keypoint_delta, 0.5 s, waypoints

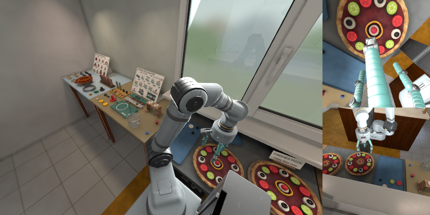R 285 592 351, -1 100 0, 65 0 -76, 100. Base. Camera 760, 0 63 78, 100 0 0

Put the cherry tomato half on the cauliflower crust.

done
